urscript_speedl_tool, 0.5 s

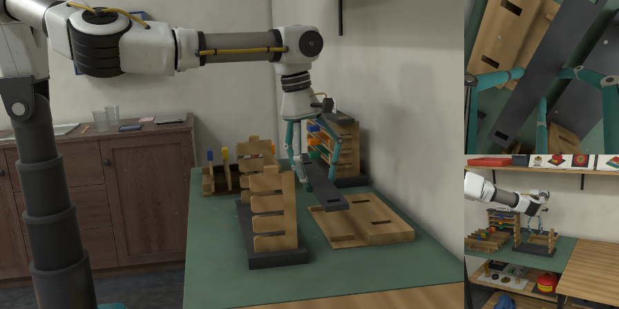R 151 316 907, 14 99 0, -99 14 -4, 52, tips 0 -35 201, 27 16 200, -27 15 199. Base. Camera 1215, -2 26 97, 100 8 0

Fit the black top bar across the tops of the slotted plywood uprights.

speedl(in_tool([0.033, 0.097, -0.178, 0.07, -0.01, -0.02]), a=5)
rq_move(201)
set_thumb([0.000, 0.000, 0.000])
set_index([0.000, 0.000, 0.000])
set_middle([0.000, 0.000, 0.000])
set_base([0.000, 0.000, 0.000])
